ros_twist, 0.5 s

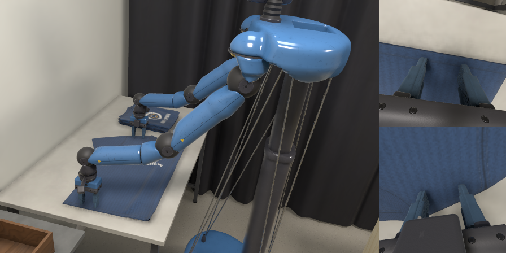R 630 -293 22, 0 0 -100, 100 3 0, 50. L 612 320 22, 0 0 -100, 100 3 0, 50. Base. Camera 62 1271 945, 15 -88 -45, -97 -22 10

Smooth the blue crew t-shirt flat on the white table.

right_twist: {linear: {x: 0.001, y: 0.000, z: -0.015}, angular: {x: 0.00, y: 0.00, z: 0.00}}
right_gripper: {position: 0.050}
left_twist: {linear: {x: 0.001, y: 0.000, z: -0.016}, angular: {x: 0.00, y: 0.00, z: 0.00}}
left_gripper: {position: 0.050}
cmd_vel: {linear: {x: 0.000, y: 0.000}, angular: {z: 0.000}}
